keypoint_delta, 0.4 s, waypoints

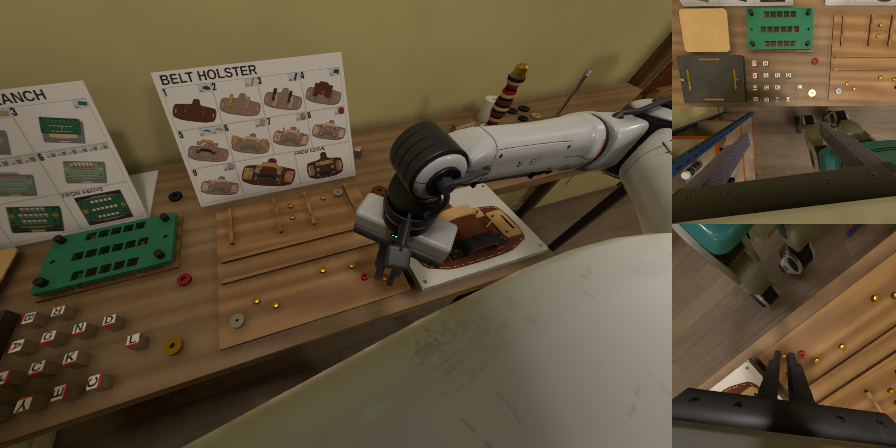R 93 422 211, -1 100 0, -88 0 48, 13. L -378 159 0, 0 100 0, 90 0 43, 128. Base. Head -25 52. Camera 473, 0 79 62, 100 0 0

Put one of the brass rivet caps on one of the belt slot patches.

R549468557485500499519500500 L500500500 B500500500 E501500
